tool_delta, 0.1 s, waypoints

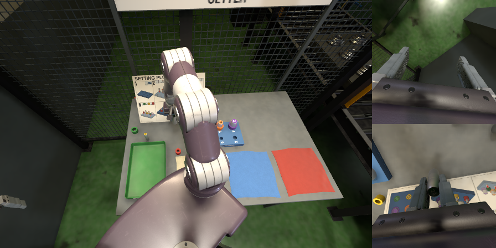R -66 772 536, 0 100 1, -100 0 -6, 23. L -619 644 40, 0 100 0, -73 0 -68, 94. Base. Head -43 57. Camera 906, 0 84 54, 100 0 0

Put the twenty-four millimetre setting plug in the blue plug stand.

R534427493500501500477 L500500500500500500500 B500500500 E504501
